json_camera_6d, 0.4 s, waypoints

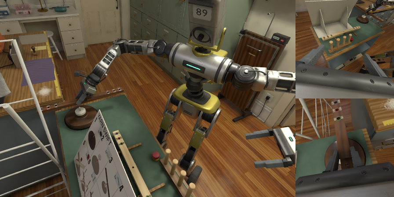R -383 10 991, -63 75 22, -46 -58 67, 31. L 357 171 607, -88 25 40, 21 -55 81, 110. Base. Camera 783, 5 -77 -63
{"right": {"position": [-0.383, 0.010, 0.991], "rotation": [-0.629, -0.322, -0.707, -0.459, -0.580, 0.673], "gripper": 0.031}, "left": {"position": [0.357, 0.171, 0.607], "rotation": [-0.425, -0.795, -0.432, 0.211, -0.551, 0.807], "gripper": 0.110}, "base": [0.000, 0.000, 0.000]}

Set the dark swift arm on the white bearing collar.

{"right": {"position": [-0.404, 0.035, 0.971], "rotation": [-0.627, -0.325, -0.708, -0.459, -0.581, 0.672], "gripper": 0.000}, "left": {"position": [0.357, 0.171, 0.607], "rotation": [-0.425, -0.795, -0.432, 0.211, -0.551, 0.807], "gripper": 0.110}, "base": [0.000, 0.000, 0.000]}
